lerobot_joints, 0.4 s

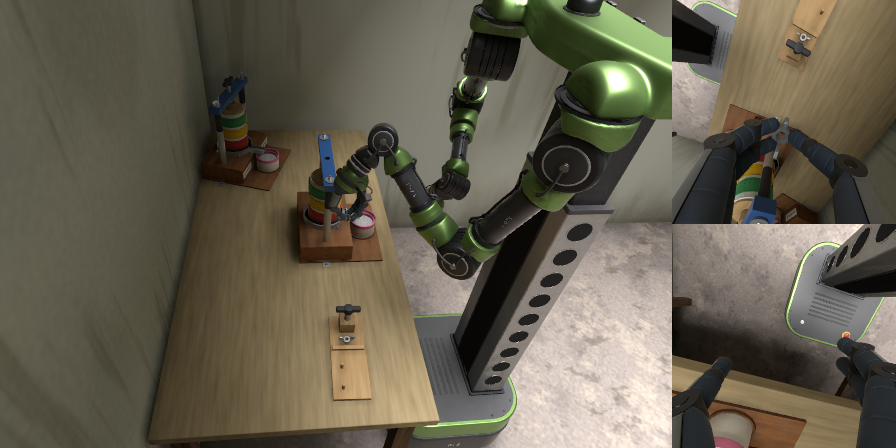R joints -71 -53 126 -26 -103 -40, 120 -251 74, 0 0 -100, -38 93 0, 115, tips 0 -67 145, 12 65 147, -12 65 147. L joints -41 14 122 -36 -107 -140, 450 -19 335, 3 -1 -100, 95 31 2, 10, tips 0 13 145, 12 -14 147, -12 -14 147. Torso joints 649. Base. Camera 612 874 1135, -11 -73 -68, -99 10 6
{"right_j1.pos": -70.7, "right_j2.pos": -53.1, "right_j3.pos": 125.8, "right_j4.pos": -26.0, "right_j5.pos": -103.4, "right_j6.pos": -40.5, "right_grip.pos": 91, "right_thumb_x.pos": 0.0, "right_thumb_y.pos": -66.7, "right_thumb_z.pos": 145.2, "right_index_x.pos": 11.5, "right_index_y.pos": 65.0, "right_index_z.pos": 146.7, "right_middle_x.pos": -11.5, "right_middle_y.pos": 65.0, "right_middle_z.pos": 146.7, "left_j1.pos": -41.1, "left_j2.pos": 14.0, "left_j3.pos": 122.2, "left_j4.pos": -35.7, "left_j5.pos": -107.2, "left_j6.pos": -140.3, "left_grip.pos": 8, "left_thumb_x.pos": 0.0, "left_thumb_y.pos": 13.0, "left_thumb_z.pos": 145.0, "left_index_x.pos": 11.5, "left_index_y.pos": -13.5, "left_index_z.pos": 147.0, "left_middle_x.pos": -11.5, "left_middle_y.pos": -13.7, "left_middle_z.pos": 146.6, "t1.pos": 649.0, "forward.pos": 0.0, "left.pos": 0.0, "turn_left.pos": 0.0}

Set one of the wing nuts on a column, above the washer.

{"right_j1.pos": -70.8, "right_j2.pos": -53.0, "right_j3.pos": 125.8, "right_j4.pos": -26.0, "right_j5.pos": -103.5, "right_j6.pos": -40.4, "right_grip.pos": 91, "right_thumb_x.pos": 0.0, "right_thumb_y.pos": -66.6, "right_thumb_z.pos": 145.3, "right_index_x.pos": 11.5, "right_index_y.pos": 65.3, "right_index_z.pos": 146.7, "right_middle_x.pos": -11.5, "right_middle_y.pos": 65.3, "right_middle_z.pos": 146.6, "left_j1.pos": -49.6, "left_j2.pos": 27.3, "left_j3.pos": 106.9, "left_j4.pos": -34.1, "left_j5.pos": -105.7, "left_j6.pos": -140.8, "left_grip.pos": 0, "left_thumb_x.pos": 0.0, "left_thumb_y.pos": 3.2, "left_thumb_z.pos": 141.7, "left_index_x.pos": 11.5, "left_index_y.pos": -4.8, "left_index_z.pos": 144.0, "left_middle_x.pos": -11.5, "left_middle_y.pos": -6.4, "left_middle_z.pos": 143.5, "t1.pos": 649.1, "forward.pos": -0.1, "left.pos": 0.1, "turn_left.pos": 0.0}
